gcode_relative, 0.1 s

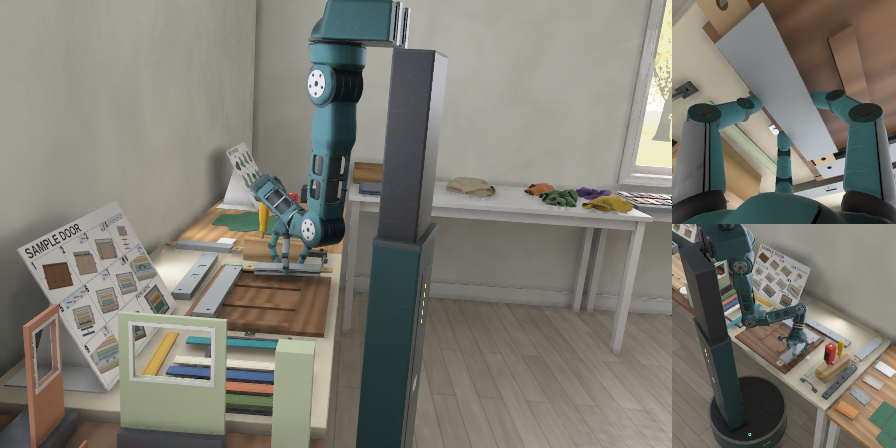R 252 -200 854, -4 -4 -100, 70 71 -5, 60, tips 0 -36 151, 38 22 152, -30 17 152. Base. Camera -344 1295 1379, 29 -93 -24, -95 -31 7

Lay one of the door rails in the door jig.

G91 G1 X0.6 Y-0.5 Z-1.5 A0.0 B0.0 C0.0 S45.3
